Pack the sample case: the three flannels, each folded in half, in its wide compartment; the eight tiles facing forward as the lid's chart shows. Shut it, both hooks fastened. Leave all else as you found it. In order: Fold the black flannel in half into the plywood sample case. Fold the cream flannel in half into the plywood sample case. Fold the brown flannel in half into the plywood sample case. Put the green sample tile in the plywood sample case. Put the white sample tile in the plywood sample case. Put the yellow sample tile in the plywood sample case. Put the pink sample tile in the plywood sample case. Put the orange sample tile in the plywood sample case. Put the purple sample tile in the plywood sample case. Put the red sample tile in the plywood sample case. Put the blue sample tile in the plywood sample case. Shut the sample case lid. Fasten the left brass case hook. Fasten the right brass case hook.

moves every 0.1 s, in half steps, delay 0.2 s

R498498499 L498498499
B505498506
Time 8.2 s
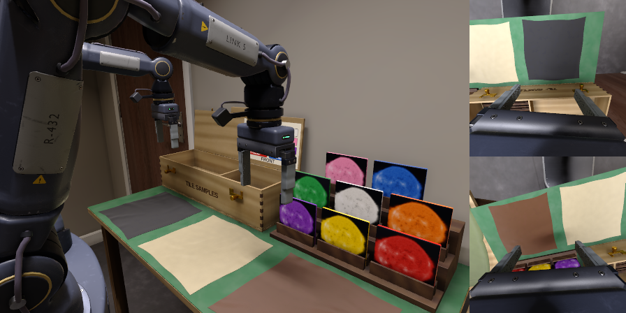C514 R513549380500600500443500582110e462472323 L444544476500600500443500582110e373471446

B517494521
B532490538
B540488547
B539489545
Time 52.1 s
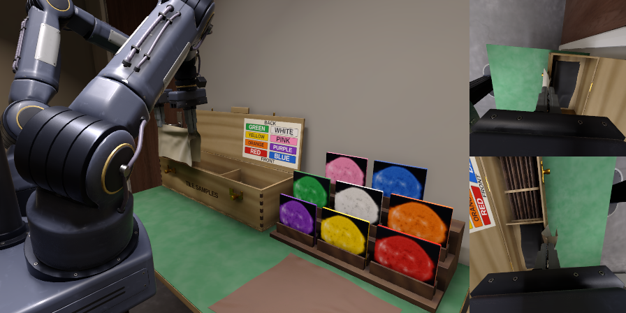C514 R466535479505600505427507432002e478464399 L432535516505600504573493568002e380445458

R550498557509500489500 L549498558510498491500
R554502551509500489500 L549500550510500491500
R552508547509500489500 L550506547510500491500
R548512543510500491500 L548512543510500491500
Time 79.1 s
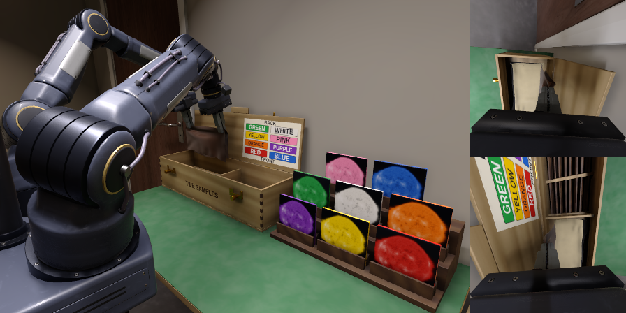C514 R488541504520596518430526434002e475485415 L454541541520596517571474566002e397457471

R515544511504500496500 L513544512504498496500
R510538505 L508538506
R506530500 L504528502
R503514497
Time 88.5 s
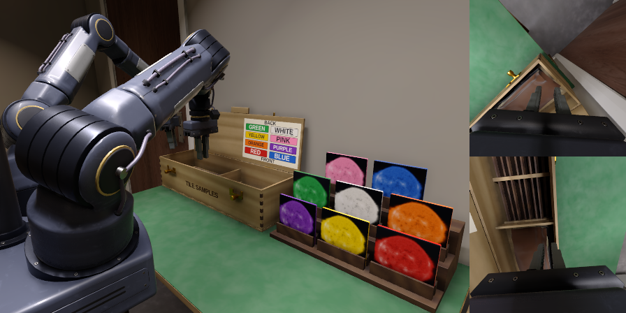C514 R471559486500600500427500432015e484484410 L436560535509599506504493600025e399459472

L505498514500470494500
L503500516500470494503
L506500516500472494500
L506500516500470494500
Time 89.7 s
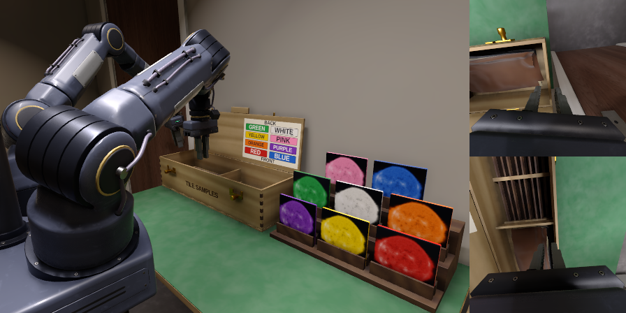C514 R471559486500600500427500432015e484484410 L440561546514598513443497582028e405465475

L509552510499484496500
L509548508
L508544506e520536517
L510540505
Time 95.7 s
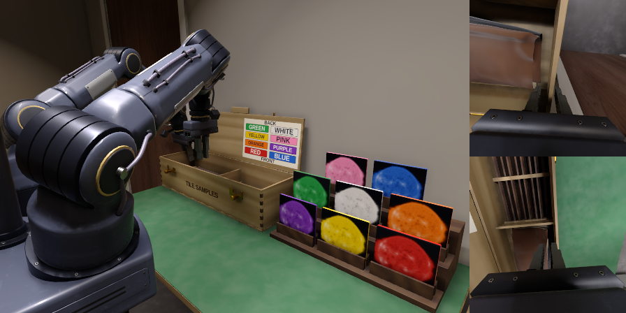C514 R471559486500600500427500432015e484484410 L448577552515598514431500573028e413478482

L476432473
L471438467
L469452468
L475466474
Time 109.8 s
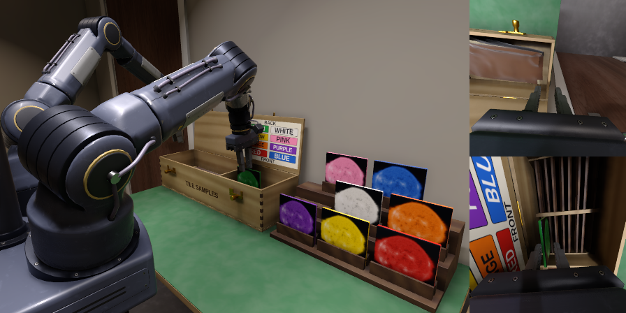C514 R507570485509599508427512432025e497491405 L439555544515598514431500573028e404460472

hold
hold
hold
hold
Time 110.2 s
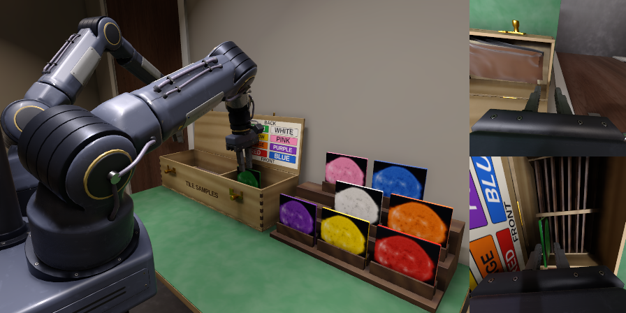C514 R507570485509599508427512432025e497491405 L439555544515598514431500573028e404460472

hold
R498478494
R496458490499500501500
R497444484
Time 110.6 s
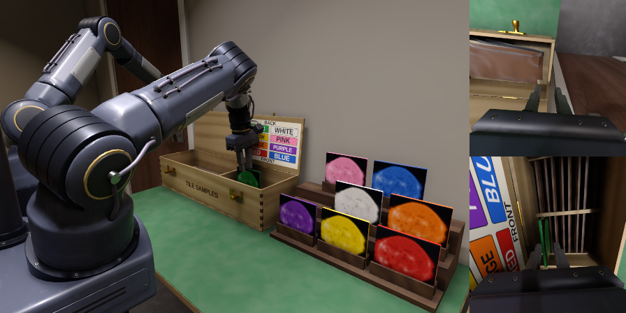C514 R507570485509599508427512432025e497491405 L439555544515598514431500573028e404460472

R500448476498500504500
R514454455497500505500
R531464435496500504500
R545472415496500504500
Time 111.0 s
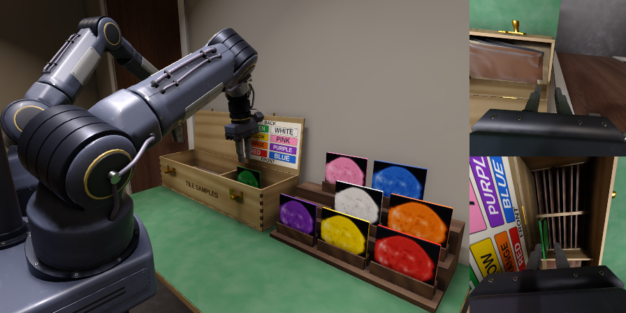C514 R507560482507599507427510432025e497485402 L439555544515598514431500573028e404460472

R555478403496500504500
R567482398496500504500e547474418
R568486399497500505500
R568492408497500505500
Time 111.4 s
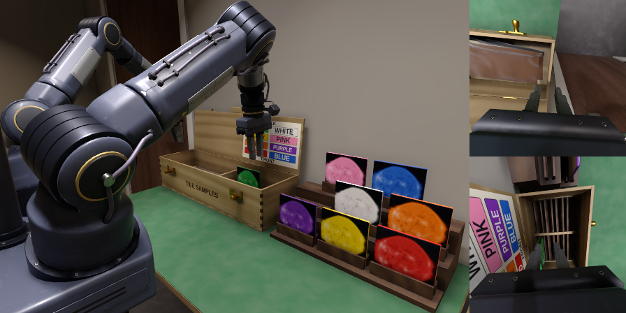C514 R517555465505600504427506432025e505477389 L439555544515598514431500573028e404460472

R566494417497500503500
R567496422
R568496420497500503500
R568498420
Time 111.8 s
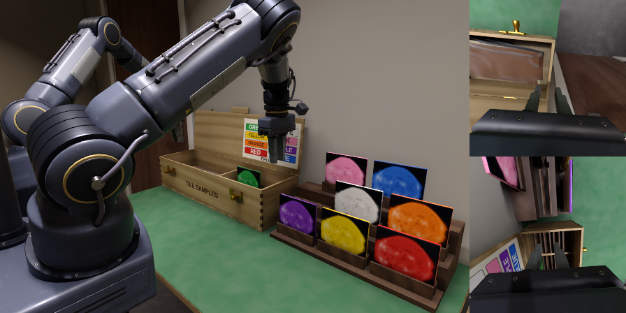C514 R531553447502600502427503432025e512473373 L439555544515598514431500573028e404460472

R568498420
R567498422499500501500
R567496422e517508453
R565496426
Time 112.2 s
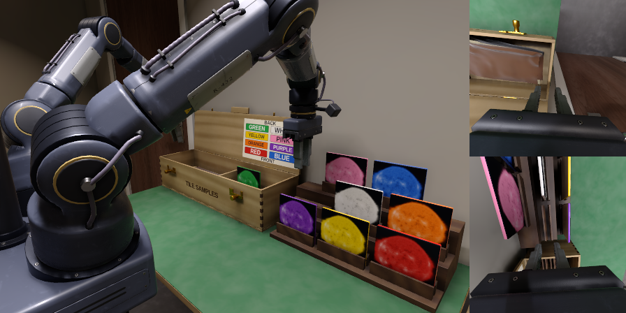C514 R545553431501600501427501432025e515471362 L439555544515598514431500573028e404460472

R564498427
R564500430497500500500
R559504434
R553512442
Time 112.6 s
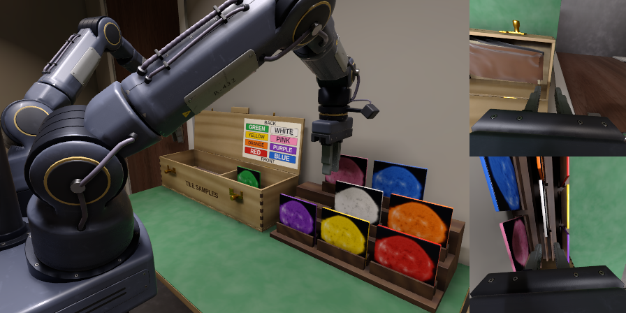C514 R559553416500600501427501432025e518472352 L439555544515598514431500573028e404461472

R541520453
R523528474
R506534492
R499530499
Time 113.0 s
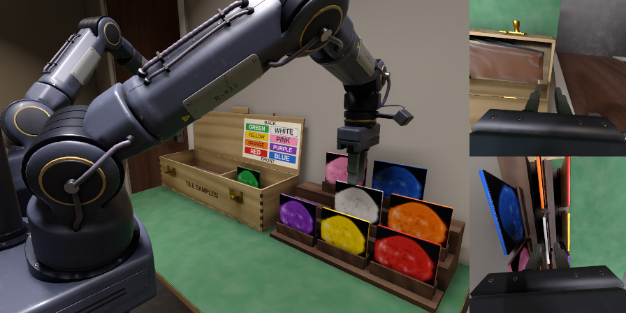C514 R569556405500600500427500432025e520475347 L439555544515598514431500573028e404461472

R497524500
R499514499
hold
R499498499
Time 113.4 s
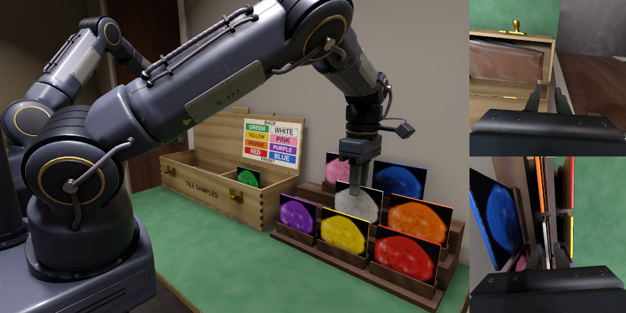C514 R569562405500600500427500432025e522477347 L439555544515598514431500573028e404461472

hold
hold
hold
R497498500
hold
R497498500
hold
hold
R499498499500500500493
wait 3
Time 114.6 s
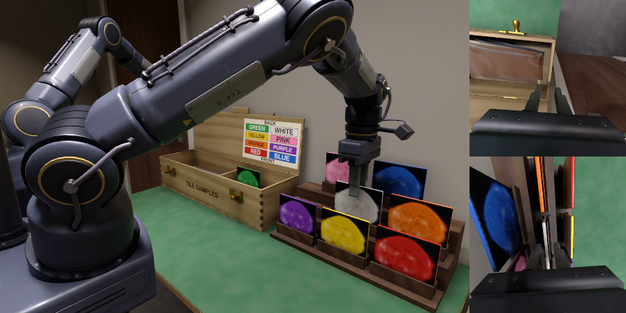C514 R569562405500600499427500432025e522478348 L439555544515598514431500573028e404461472

hold
R497500500501500499493
hold
R499498499500500500497
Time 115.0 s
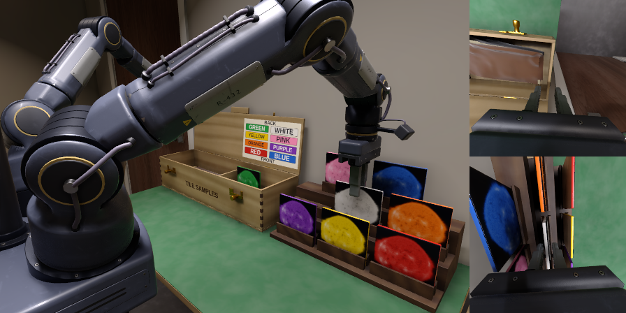C514 R569562405500600499427500432011e522478348 L439555544515598514431500573028e404461472

hold
R499498499500500500497
hold
hold
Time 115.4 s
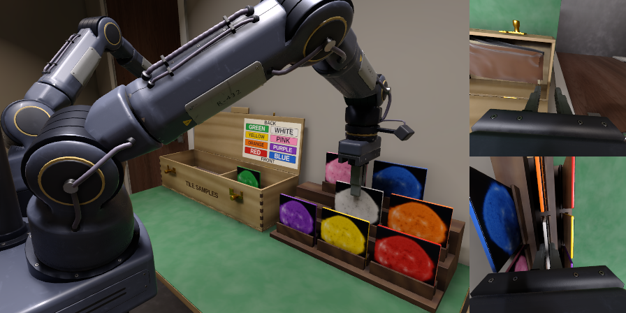C514 R569562405500600500427500432007e522478348 L439555544515598514431500573028e404461472

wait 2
R499484499
R499472499
R497456500
R497450500
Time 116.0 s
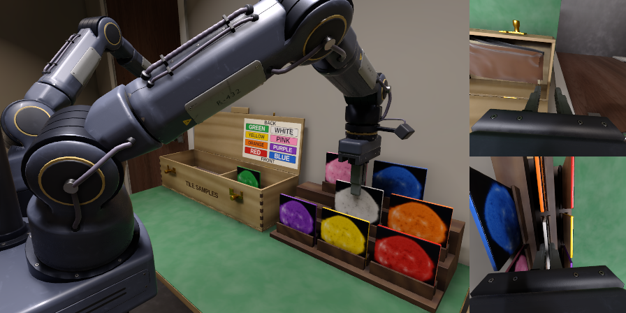C514 R569561405500600500427500432007e522477347 L439555544515598514431500573028e404461472

R494450505
R487454512e494490502
R468456531501500499500
R452456551
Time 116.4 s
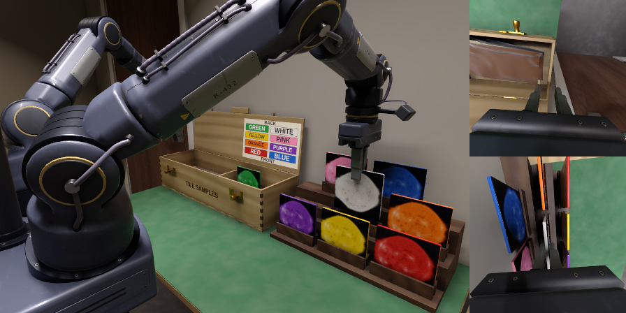C514 R568552406500600500427500432007e519474347 L439555544515598514431500573028e404461472

R435460568501500499500
R426466576501500499500
R424474581503500497500
R426482579504500496500
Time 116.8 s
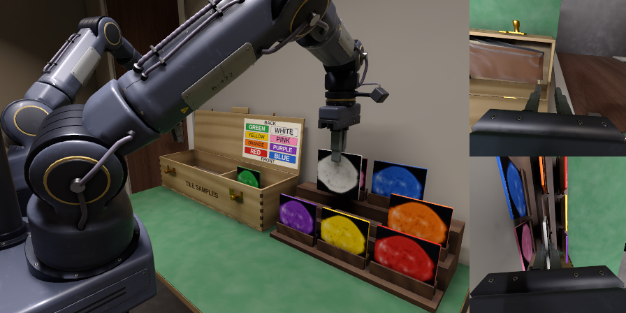C514 R558544417501600501427501432007e517470350 L439555544515598514431500573028e404460472

R432490577
R436494578504500496500
R440498580504500496500
R441500582504500496500e491516556
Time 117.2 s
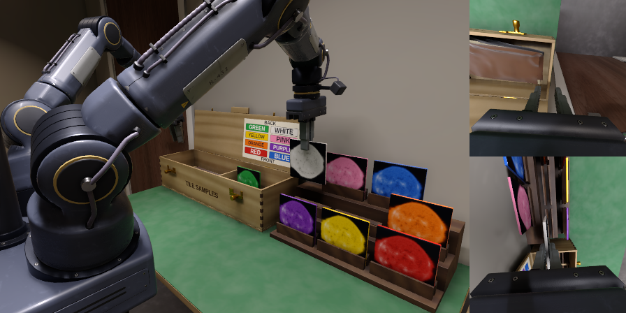C514 R544541433503600503427504432007e513467359 L439555544515598514431500573028e404460472

R447500576504500496500
R453502571504500496500
R464508562504500496500
R473516554504500496500
